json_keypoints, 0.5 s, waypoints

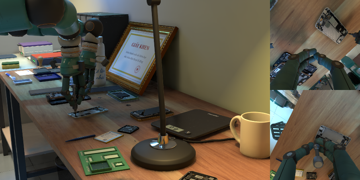R 506 -119 64, 0 0 -100, 78 62 0, 4, tips 0 -11 145, 12 10 146, -12 11 145. L 581 20 56, -28 -12 -95, -70 -65 29, 0, tips 0 4 144, 12 -4 146, -12 -5 146. Base. Camera 172 -1256 391, 43 87 -25, 90 -45 -2
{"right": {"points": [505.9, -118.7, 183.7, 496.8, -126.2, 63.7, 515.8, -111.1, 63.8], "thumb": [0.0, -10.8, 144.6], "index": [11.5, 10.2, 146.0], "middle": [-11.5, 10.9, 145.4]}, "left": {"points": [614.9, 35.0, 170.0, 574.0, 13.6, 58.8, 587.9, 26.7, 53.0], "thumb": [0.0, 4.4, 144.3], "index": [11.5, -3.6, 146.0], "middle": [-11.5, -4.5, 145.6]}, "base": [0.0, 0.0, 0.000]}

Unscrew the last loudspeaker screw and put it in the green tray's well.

{"right": {"points": [507.9, -121.7, 181.9, 509.5, -131.7, 61.9, 506.9, -111.9, 61.9], "thumb": [0.0, 8.9, 133.9], "index": [11.5, -6.5, 138.3], "middle": [-11.5, -5.8, 137.8]}, "left": {"points": [615.2, 34.9, 170.6, 574.3, 13.5, 59.4, 588.2, 26.6, 53.5], "thumb": [0.0, 3.6, 144.1], "index": [11.5, -3.0, 145.6], "middle": [-11.5, -4.1, 145.5]}, "base": [0.2, 0.0, 0.000]}
